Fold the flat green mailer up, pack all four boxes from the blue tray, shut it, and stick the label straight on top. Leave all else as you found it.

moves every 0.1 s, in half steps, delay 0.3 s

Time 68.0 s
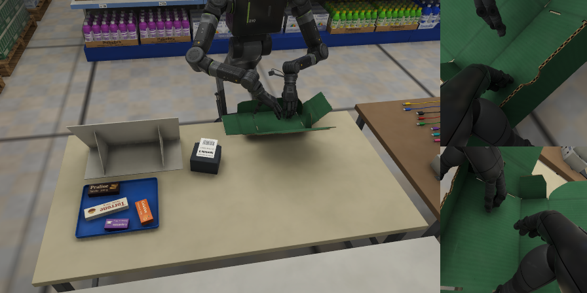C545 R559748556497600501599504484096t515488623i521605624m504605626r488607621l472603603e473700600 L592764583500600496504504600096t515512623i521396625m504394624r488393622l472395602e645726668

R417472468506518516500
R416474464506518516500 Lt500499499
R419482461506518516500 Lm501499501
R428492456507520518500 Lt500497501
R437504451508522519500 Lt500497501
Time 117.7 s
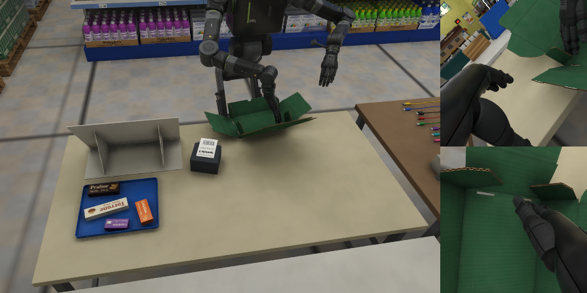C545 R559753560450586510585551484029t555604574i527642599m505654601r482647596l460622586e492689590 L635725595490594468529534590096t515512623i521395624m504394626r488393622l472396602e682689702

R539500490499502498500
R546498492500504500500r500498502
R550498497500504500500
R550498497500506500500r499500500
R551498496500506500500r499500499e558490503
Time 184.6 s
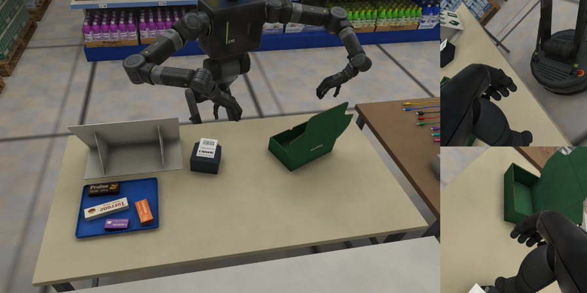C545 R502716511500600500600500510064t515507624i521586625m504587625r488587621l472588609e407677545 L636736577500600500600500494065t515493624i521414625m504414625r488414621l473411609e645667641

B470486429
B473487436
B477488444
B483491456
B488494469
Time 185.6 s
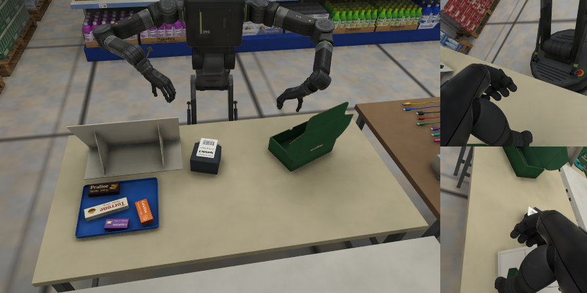C545 R440716543500600500596500471064t515507624i521586625m504587625r488587621l472588609e368678605 L589736552500600500590500456065t515493624i521414625m504414625r488414621l473411609e624667609

B528483460
B533480452
B538476443
B543473436
B547470430
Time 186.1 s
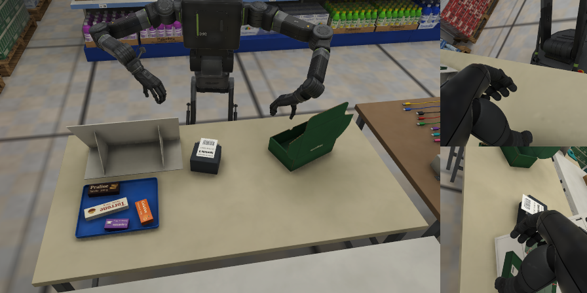C545 R425716538500600500592500462064t515507624i521586625m504587625r488587621l472588609e357678609 L574736533500600500585500447065t515493624i521414625m504414625r488414621l473411609e612667581

B550468425
B552466421
B553465419
B555464417
B554465418
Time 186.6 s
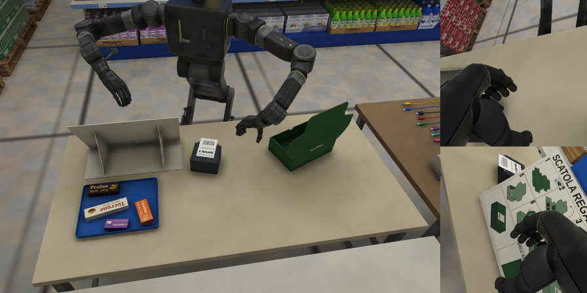C545 R385716535500600500580500440064t515507624i521586625m504587625r488587621l472588609e336678621 L527736492500600500569500428065t515493624i521414625m504414625r488414621l473411609e575667528

B553466420
B551467423
B548469427
B546471431
B541474439
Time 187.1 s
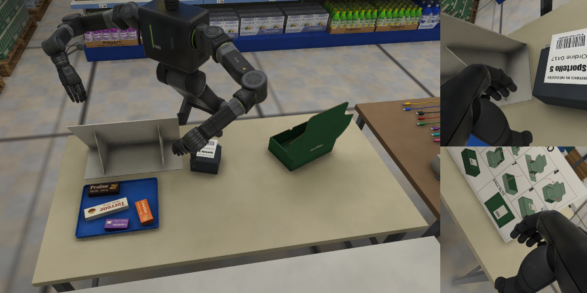C545 R338716544500600500558500419064t515507624i521586625m504587625r488587621l472588609e317678641 L461736461500600500545500410065t515493624i521414625m504414625r488414621l473411609e518667482

B536477446
B530482456
B525486463
B518490474
B511494484
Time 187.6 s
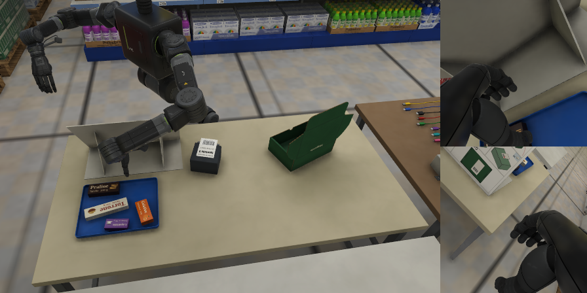C545 R304717561500600500538500408064t515507624i521586625m504587625r488587621l472588609e307677659 L405736452500600500523500403065t515493624i521414625m504414625r488414621l473411609e469667460

hold
hold
hold
hold
hold
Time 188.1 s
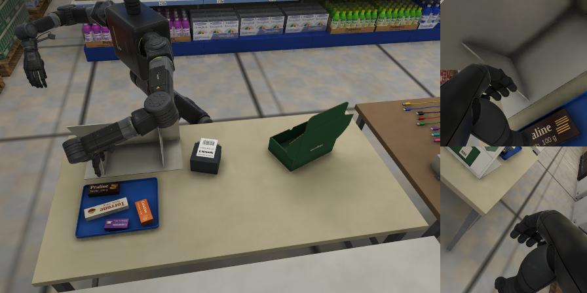C545 R296716568500600500532500405064t515507624i521586625m504587625r488587621l472588609e305678664 L389736452500600500516500401065t515493624i521414625m504414625r488414621l473411609e457667456

hold
hold
hold
L502502499
L495526485
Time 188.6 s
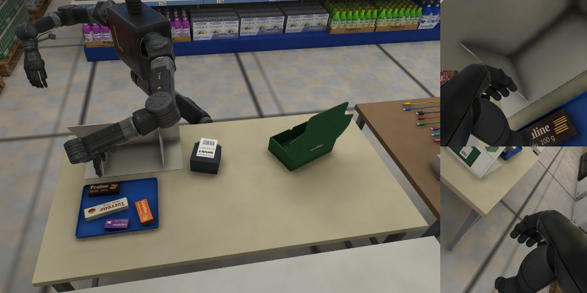C545 R296716568500600500532500405064t515507624i521586625m504587625r488587621l472588609e305678663 L389736452500600500516500401065t515493624i521414625m504414625r488414621l473411609e457667456

L490552469500502500500
L487564461
L489566465
L495566478
L499562493
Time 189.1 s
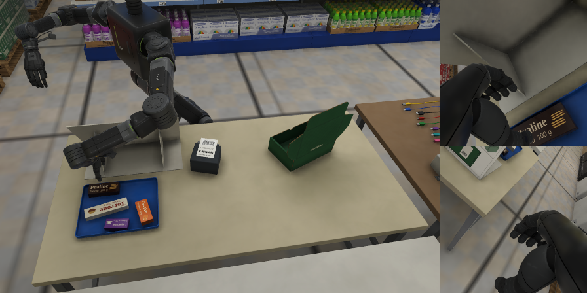C545 R296716568500600500532500405064t515507624i521586625m504587625r488587621l472588609e305678663 L388743448500600500516500401065t515493624i521414625m504414625r488414621l473411609e450672456

L502544499
L501526502e488508502
L501512502
L500504500
L500500497
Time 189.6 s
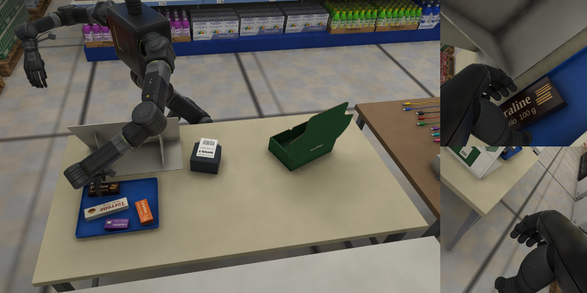C545 R296716568500600500532500405064t515507624i521586625m504587625r488587621l472588609e305678663 L387758443500600500515500401065t515493624i521414625m504414625r488414621l473411609e443679457

L501498492
L502500487
L504504486
L505510488m501503500
L505514488m501504500
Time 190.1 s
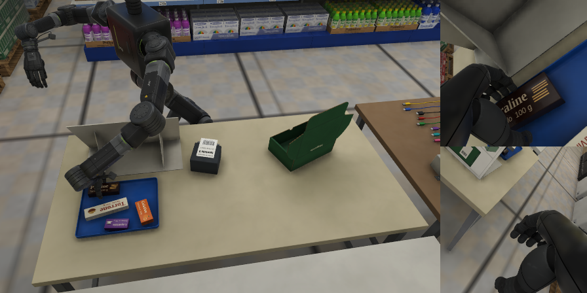C545 R296716568500600500532500405064t515507624i521586625m504587625r488587621l472588609e305678664 L387760442500600500515500401066t515493624i521414625m504411625r488414621l473411609e442679458

L505514490i500502500m501506501
Li500503500m500508501
L505514493i500504500
Lm500509501
Li500504500m500510501
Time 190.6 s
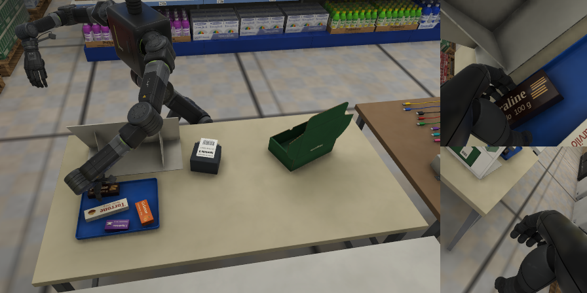C545 R296716568500600500532500405064t515507624i521586625m504587625r488587621l472588609e305678664 L387760441499600502515502401068t515493624i521411625m504409625r488413621l473411609e440680458

Li500505500m500511501
L505512493m500511501
L504500499m500511501
L504490502i499503500
L505490496i499500500
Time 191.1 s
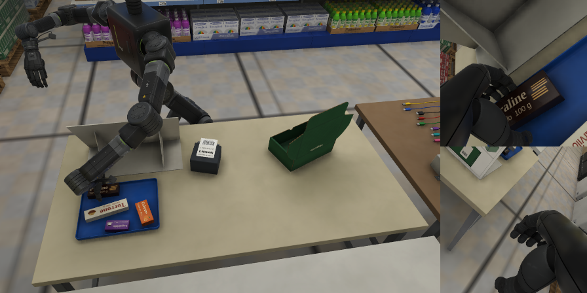C545 R296716568500600500532500405064t515507624i521586625m504587625r488587621l472588609e305678663 L387760441499600502515502401065t515493624i521414625m504412625r488413621l473411609e440681458

L504494489i500498500
L503498485m500497499
L503500485m500494499
L502504490i500499500m500494499
L502508496m500496500
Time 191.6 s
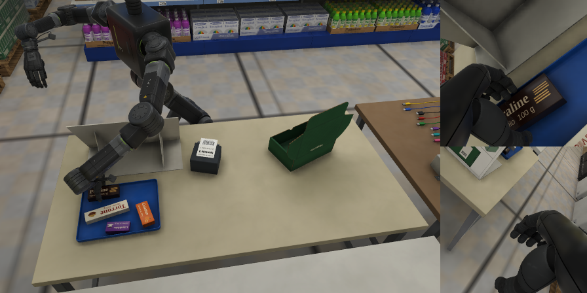C545 R296716568500600500532500405064t515507624i521586625m504587625r488587621l472588609e305678663 L388759439500600500516500401061t515493624i521415625m504420626r488413621l473411609e440680458

L503512500
L501512502
L501508502
hold
hold
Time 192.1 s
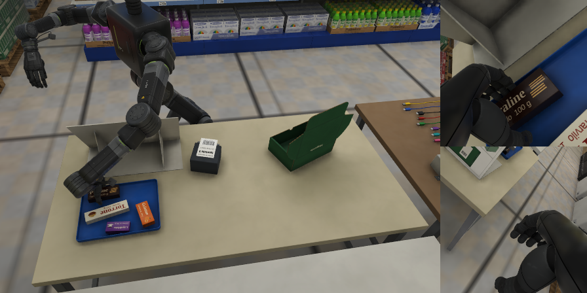C545 R296716568500600500532500405064t515507624i521586625m504587625r488587621l472588609e305678663 L388761437500600500515500401064t515493624i521414625m504415625r488413621l473411609e438681458

Lt500496500i500503500m500502500r500503500l500504500
Lt500491500i500509500m500508500r500508500l500509500
Lm500507501r500508500
Lt500494500i500503500m500501500
Lt501489499i500504500m500501500r500504500l499502500
Lt501482497i500508499m500502499
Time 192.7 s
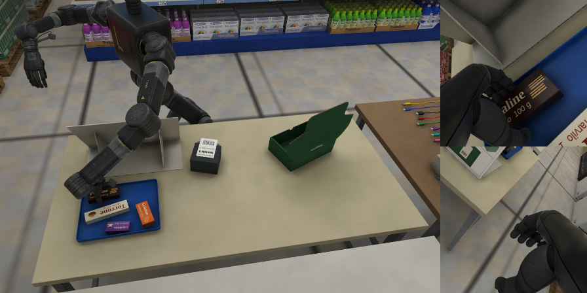C545 R296716568500600500532500405064t515507624i521586625m504587625r488587621l472588609e305678663 L388762437500600500515500401050t515486624i521420625m504422625r488420621l473419609e438682459

Li500509499m500503499
Lt501482497i500514498m500507499r500503500l500503500
Lm500508499l500504500
Ll500504500
Lt501481496m500506499
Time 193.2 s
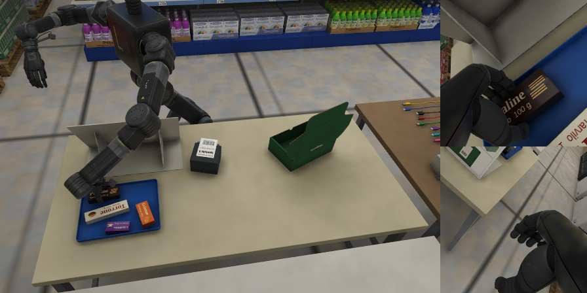C545 R296716568500600500532500405064t515507624i521586625m504587625r488587621l472588609e305678663 L388762437500600500515500401046t515482624i521421625m504422625r488423622l472422609e438682459

L501492502r500503500
L501462502
L500430500e524460488
L498420501500492500500
L497430503500482500500
L495444504500472500500
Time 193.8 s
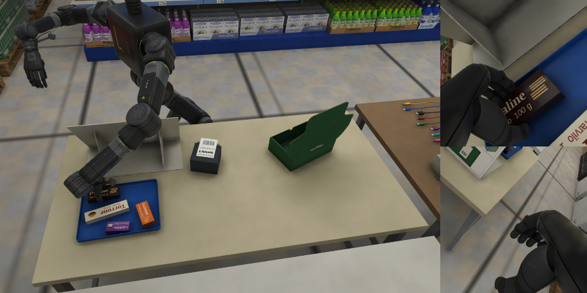C545 R296716568500600500532500405064t515507624i521586625m504587625r488587621l472588609e305678663 L388758437500600500515500401045t515482624i521422625m504423625r488425622l472426609e441678457

L494452502501466502500
L488456502501462502500
L484462503500462500500
L475470505500462500500
L468478506500464500500e513486500
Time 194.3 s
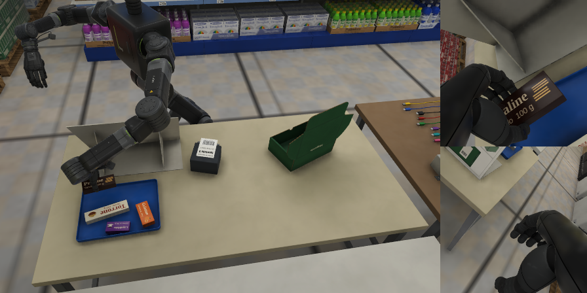C545 R296716568500600500532500405064t515507624i521586625m504587625r488587621l472588609e305678663 L386742437500600500536500407045t516483624i521422625m504423625r488425622l472426609e451671456

L464484507500464500500e503488497
L458488507500464500500
L456490506501462502500
L455492509500464503500
L457492508498464501500
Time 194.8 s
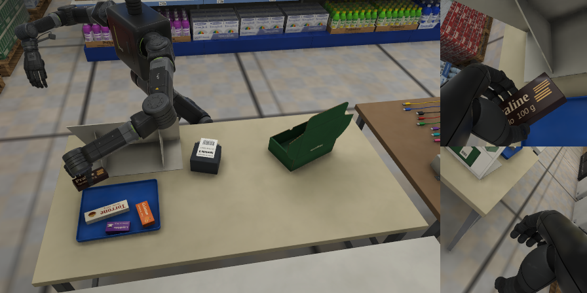C545 R296716568500600500532500405064t515507624i521586625m504587625r488587621l472588609e305678663 L379736438501600500565500424045t516483624i521422625m504423625r488425622l472426609e454668456

L457492508500464500500
L457492508500464500500t499481496r500504499
L458492507498466501500
L474492506498478501500
hold
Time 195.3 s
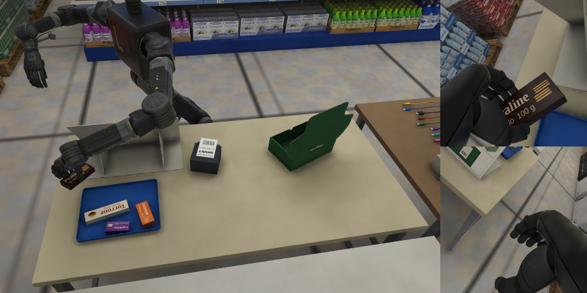C545 R296716568500600500532500405064t515507624i521586625m504587625r488587621l472588609e305678663 L367735440500600500586500450045t516483624i521422625m504423625r488425622l472426609e453668456

hold
L503498500
hold
B496502505
B490505514
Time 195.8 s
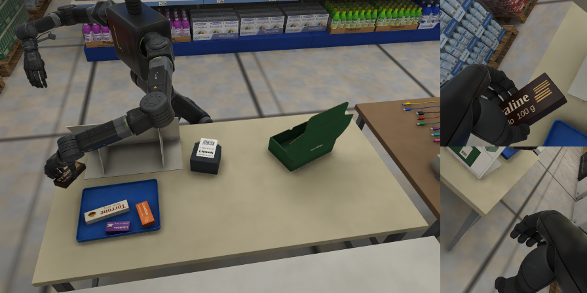C545 R296716568500600500532500405064t515507624i521586625m504587625r488587621l472588609e305678663 L362734440500600500592500461045t515483624i521422625m504423625r487425622l472426609e452667456

B483509525
B476513535
B468516544
L507496499501498502500 B462518553
B456521560
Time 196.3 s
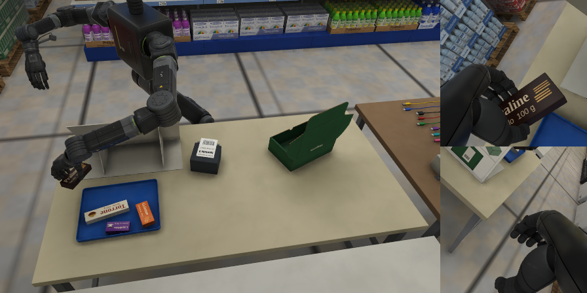C545 R302717563501600500537500407064t515507624i521586625m504587625r488587621l472588609e308677658 L374734439500600500594500466045t515483624i521422625m504423625r487425622l472426609e469667460

B452523567
L500498503 B447524573
B445525577
B442527580
B441527582
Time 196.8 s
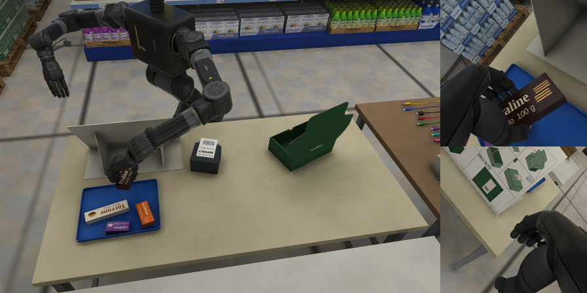C545 R333716546500600500556500417064t515507624i521586625m504587625r488587621l472588609e318677640 L431734441500600500599500488045t515483624i521422625m504423625r487425622l472426609e520667484

B440527583
B441526581
B443526578
B447525574
B450523571
